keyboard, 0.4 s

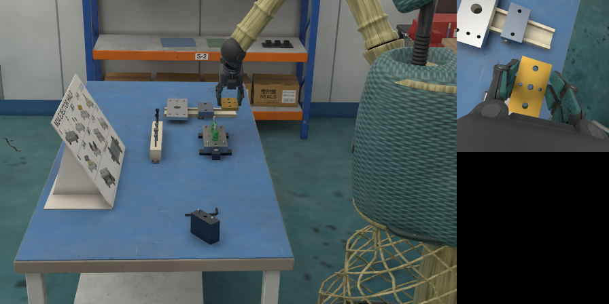R 30 800 2222, -3 89 45, 100 -1 8, 60. Base. Camera 922, 1 42 91, 100 -3 0

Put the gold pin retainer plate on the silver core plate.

> a5 r14 s96 x10
